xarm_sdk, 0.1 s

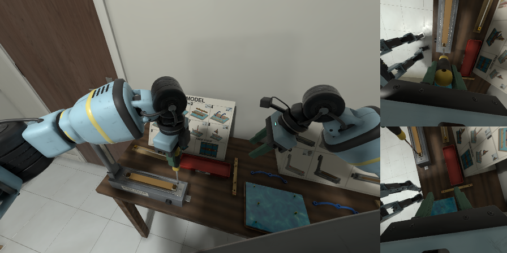R 391 -276 271, 22 41 -88, 89 -46 1, 50. L 401 -23 266, -1 -1 -100, 84 -54 0, 33. Base. Head -10 41. Camera 108 -15 642, 74 -14 -66, -18 -98 0
right.set_servo_cartesian([390.9, -275.6, 271.3, 179.6, -27.8, 62.5])
right.set_gripper_position(390)
left.set_servo_cartesian([401.4, -23.3, 265.9, -179.9, 0.5, 57.2])
left.set_gripper_position(253)
base.move(0.0, 0.0, 0.0)
head.move(-10.4, 41.0)

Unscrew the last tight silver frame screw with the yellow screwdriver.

right.set_servo_cartesian([390.7, -275.3, 270.5, 179.7, -27.7, 62.4])
left.set_servo_cartesian([406.8, -11.2, 275.8, -179.2, 0.4, 36.7])
left.set_gripper_position(0)
base.move(-0.1, 0.2, 0.0)
head.move(-10.5, 40.9)
